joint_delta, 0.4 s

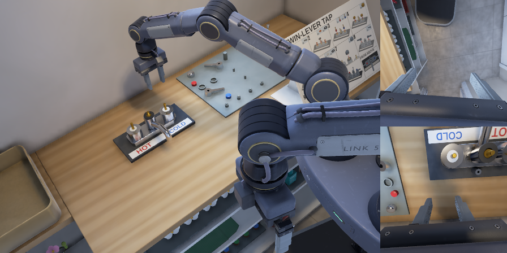R joints 37 50 -28 45 10 72 19, 444 -664 132, 0 0 -100, 96 29 0, 46. L joints -27 17 -3 85 -17 87 27, 427 127 382, 0 0 -100, 0 100 0, 110. Torso joints 570. Base. Camera 591 428 974, -15 -69 -71, -93 35 -14

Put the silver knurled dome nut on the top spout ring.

R618516521467518492389500 L500500500500500500499500 B500500500
